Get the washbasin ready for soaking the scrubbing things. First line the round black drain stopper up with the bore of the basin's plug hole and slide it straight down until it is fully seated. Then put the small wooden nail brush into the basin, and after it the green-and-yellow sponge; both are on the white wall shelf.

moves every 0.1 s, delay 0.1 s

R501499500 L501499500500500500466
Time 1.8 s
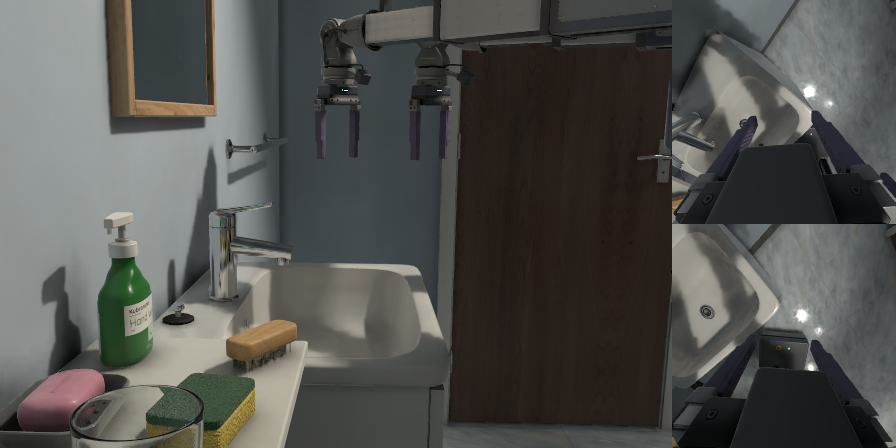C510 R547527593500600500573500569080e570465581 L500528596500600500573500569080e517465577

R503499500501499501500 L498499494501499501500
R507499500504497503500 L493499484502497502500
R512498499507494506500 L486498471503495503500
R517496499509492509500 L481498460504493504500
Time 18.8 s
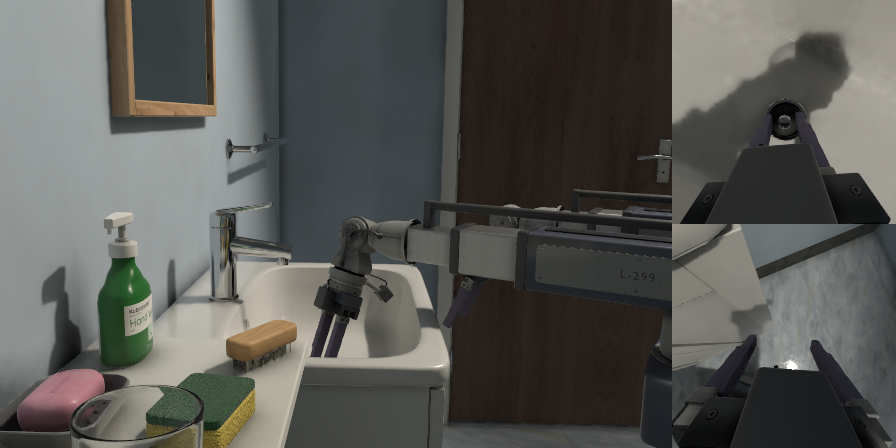C510 R564614593464591522551500586080e608557567 L493616522471594483451501587040e532557520

hold
hold
R500498500 L498498501
R500495500e500495500 L499495501e499495500
R500489500e500490500 L500489500e499490500
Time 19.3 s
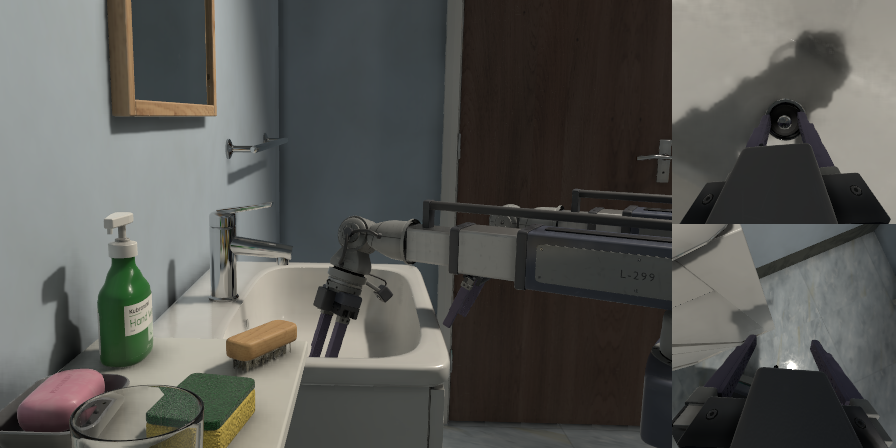C510 R563614593464591522551500586080e608557567 L492616523471594483451501587040e532557520

R501483500e500483500 L501482500e500483500
R501477500e501480500 L500477500e501480500
R500473500e503478499 L500473500e502478501
R500470500e504478498 L500470500e503478501
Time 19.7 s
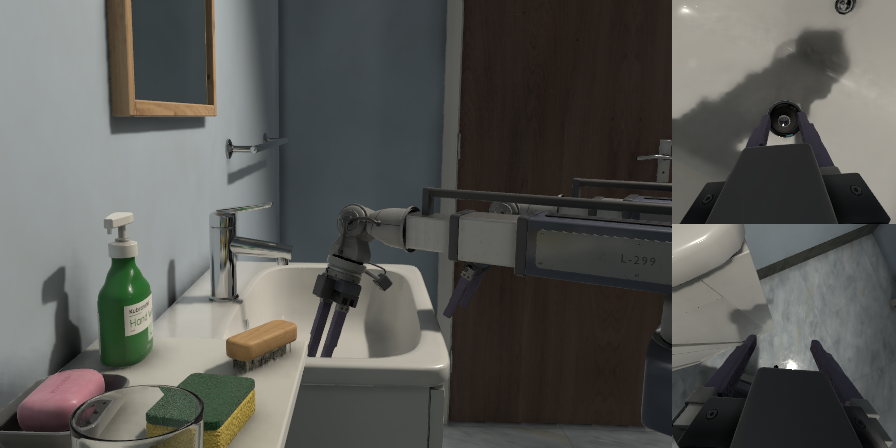C510 R563607593464591522551500586080e608551567 L492610523471594483451501587040e531551520

R500471500e503478498 L501470500e503478501
R501473500e501478500 L501472500e501478500
R501472500e501478500 L500471500e501478500
R500473500e501478500 L500472500e500478500
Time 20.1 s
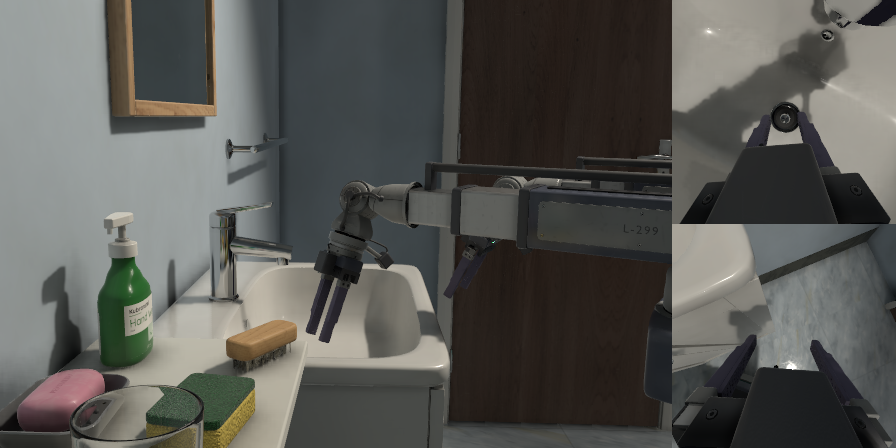C510 R563597593463590523551500586080e608540566 L492599523470594482451501587040e532540520

R500473500e500478500 L500473500e500478499
R500472500e500478500 L500472500e500478499
R501472500e501478499 L501471500e501478500
R501473500e501478500 L501472500e501478500
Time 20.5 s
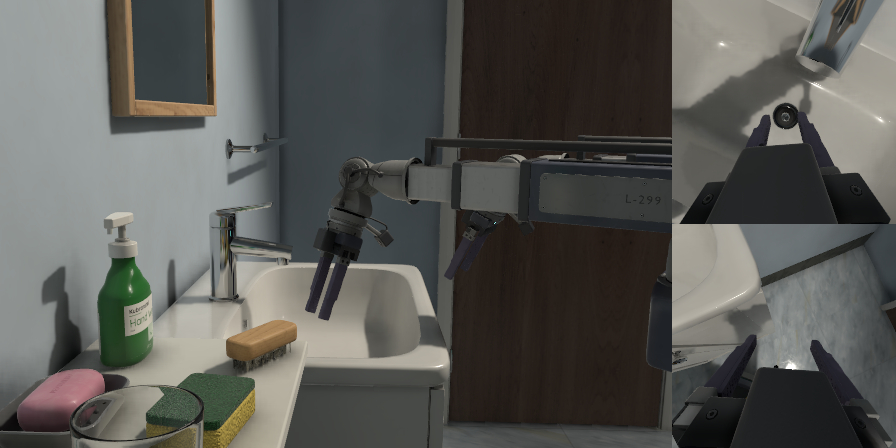C510 R563587593463590523551500586080e608530566 L492589523470594482451501587040e532530520

R500474500e500478500 L500473500e500478499
R500473500e500478500 L500472500e500478500
R500473500e501478500 L500472500e501478500
R501476500e499479501 L501475500e499479499
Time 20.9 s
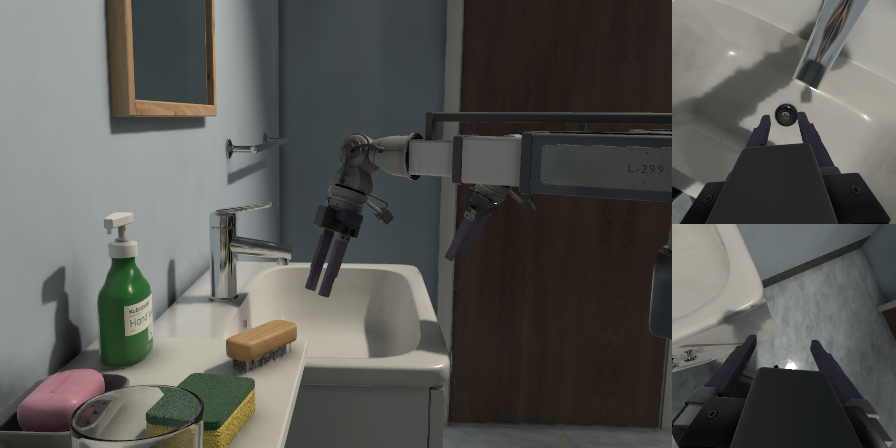C510 R563576593463590523551500586080e608518566 L492578523470594482451501587040e532518520

R501481500e497480502 L501480500e497480498
R500488500e498488502 L500488500e498488499
hold
hold
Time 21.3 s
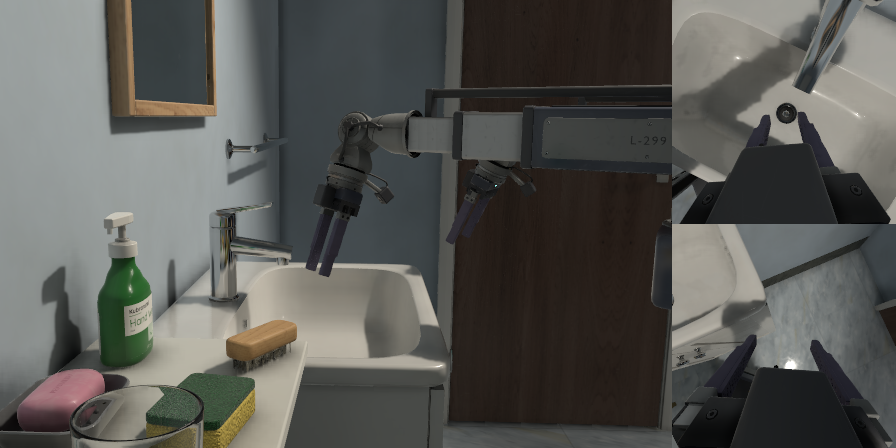C510 R563569593464591522551500586080e607512567 L492571523471594483451501587040e531512520

hold
hold
L504498489500498501522
L506496477499496503500
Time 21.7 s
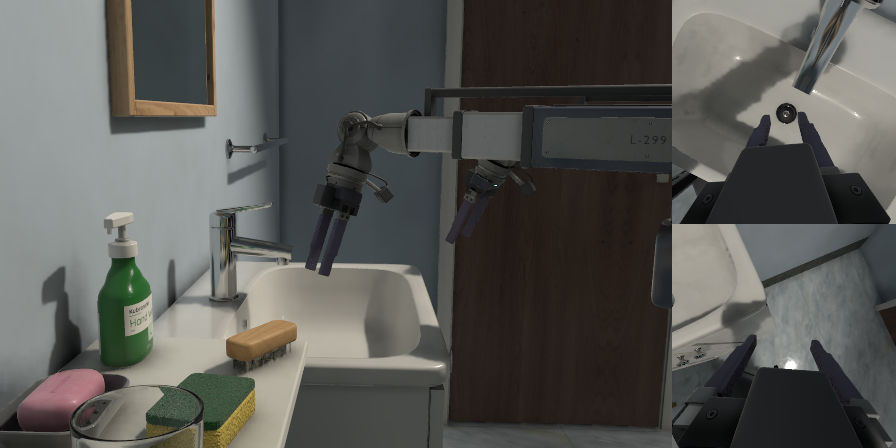C510 R563569593464591522551500586080e607512567 L492571522471594483451501587040e532512519

L506495463498494504500
L503495452498492503500
L500496448498491503500
L498496448498491502500
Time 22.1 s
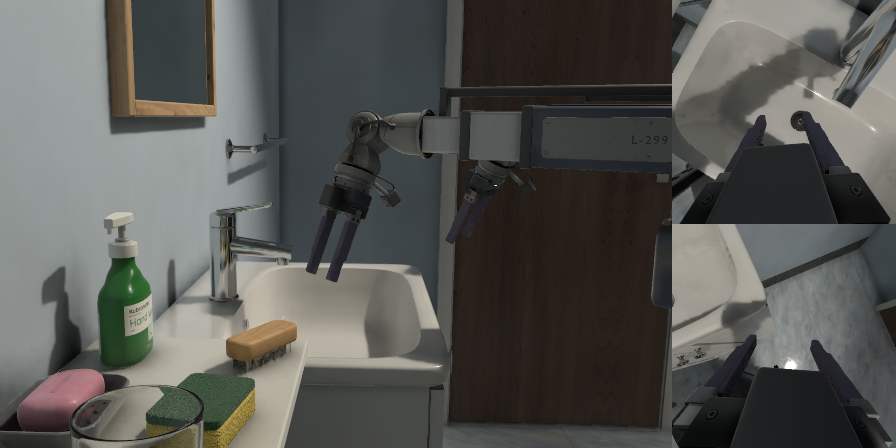C510 R563569593464591522551500586080e607512567 L494570505469592478442500581061e536512505

L497496447498492502500
L496496448498492502500
L496496448498491502500
L496495448497491503500
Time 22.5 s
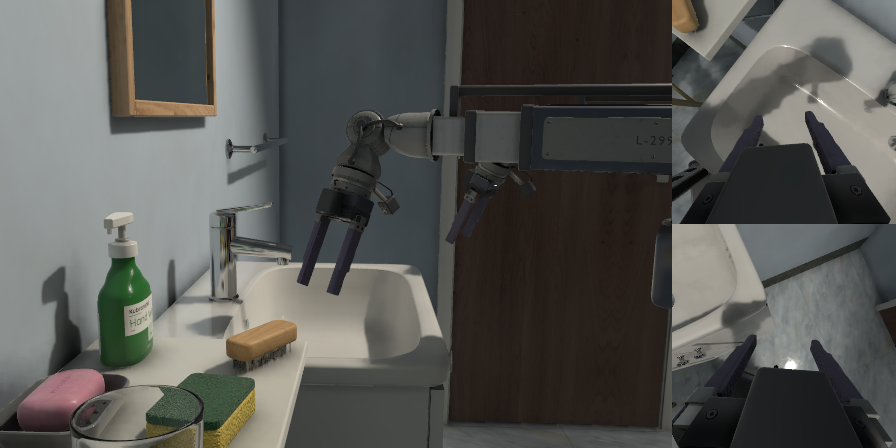C510 R563569593464591522551500586080e608512567 L493569482469591471432500573062e536512490

L496494448497491503500
L496494449496491503500
L496491447494491504500
L497489450493491506500
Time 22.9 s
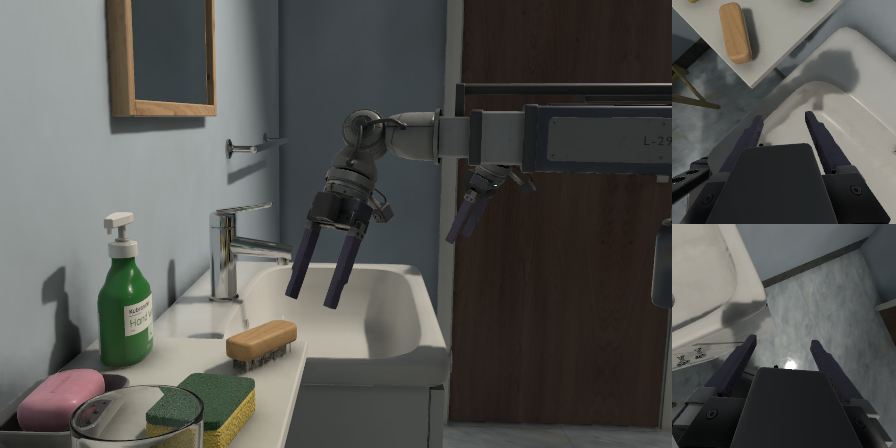C510 R563569593464591522551500586080e607512567 L492567458470588462423500563062e535512476

L498489461494493505500
L498491473495495504500
L499494486
hold
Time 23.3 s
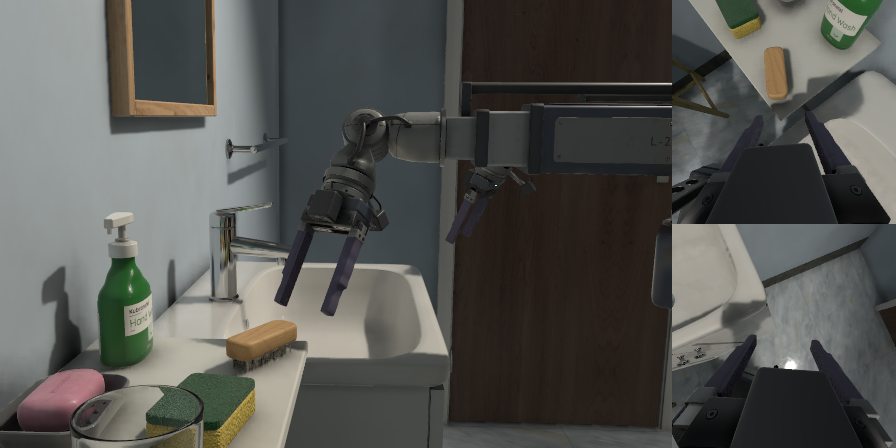C510 R563569593464591522551500586080e608512567 L491564443468582453417500556062e536512470

L501498501499500500500
hold
L500499499
L496500493501500500500
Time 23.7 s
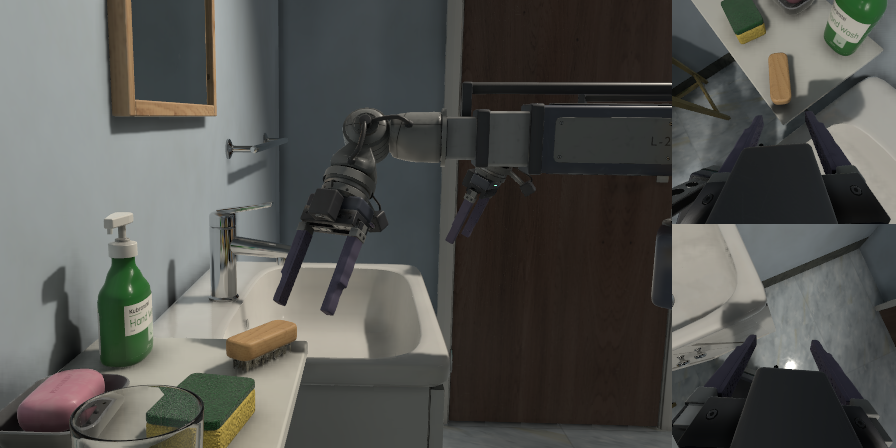C510 R563569593464591522551500586080e607512567 L491564443468582452417500556062e536512470

L492501487502500499500
L487505480504499497500
L483508475507499495500
L484509476508500495500
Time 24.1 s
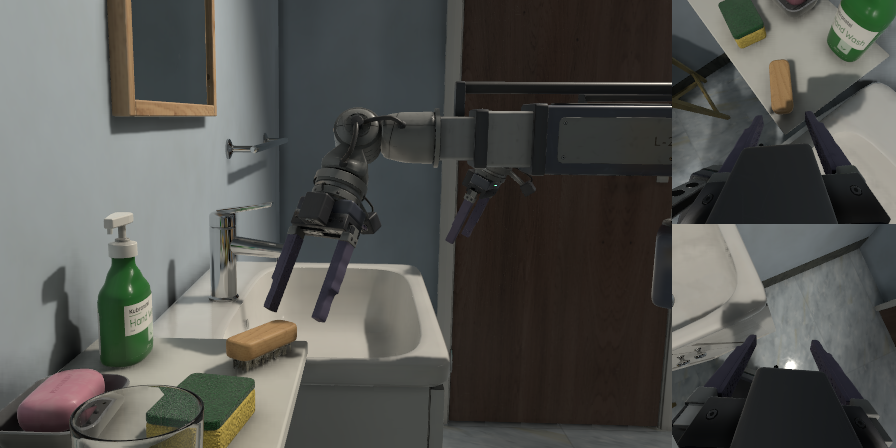C510 R563569593464591522551500586080e607512567 L487565435471585456416500555062e528512461

L486508479508501495500
L490506484506500495500
L493504489505500496460
L495503493504500497460
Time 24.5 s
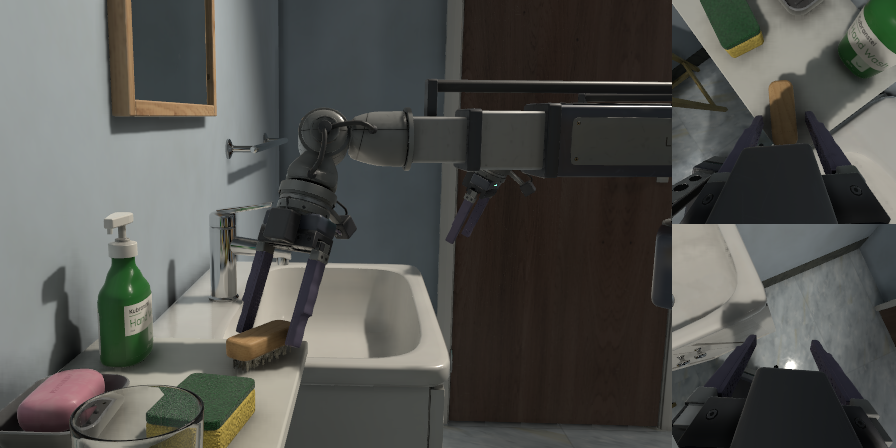C510 R563569593464591522551500586080e608512567 L482569427477590464417500555062e521512452

L497501495502500498460
L498499498501500499500
L500499500501500500460
L501498501500500500460
